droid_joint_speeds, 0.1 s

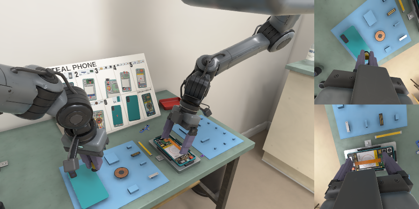R joints 29 35 -88 105 -38 -39 36, 223 -26 55, 0 37 -93, 100 0 0, 91. L joints -9 66 -47 123 -31 -41 54, 226 256 101, 18 -18 -97, -71 -71 0, 14. Torso joints 617. Base. Camera -221 378 521, 71 -52 -47, -57 -82 4

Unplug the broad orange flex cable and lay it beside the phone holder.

[-0.04, -0.06, -0.01, -0.01, 0.04, -0.02, -0.01, 0.06, 0.00, 0.01, 0.00, 0.00, 0.00, 0.00, 0.00, 1.00, 0.000, 0.000, 0.000, 0.00]
